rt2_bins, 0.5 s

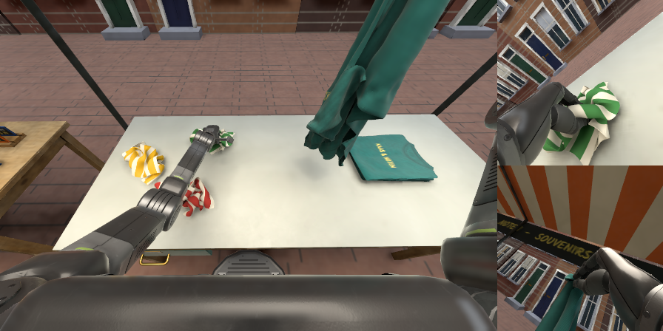R 463 -285 1680, 79 55 -26, 22 15 96, 0, tips 14 40 125, 21 52 126, 4 54 127, -13 47 122, -27 49 109. L 689 162 835, 31 1 -95, -95 -1 -31, 2, tips 16 -34 125, 21 -51 126, 4 -50 127, -13 -49 122, -28 -49 109. Base. Head 0 54. Camera 66 -2 1464, 59 0 -81, 0 -100 0

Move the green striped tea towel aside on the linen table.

0 128 128 128 128 128 128 255 128 128 128 128 128 128 128 128 128 128 128 128 128 128 128 129 130 152 128 121 128 255 128 128 128 128 129 128 128 128 128 128 128 128 128 128 128 128 128 128 128 128
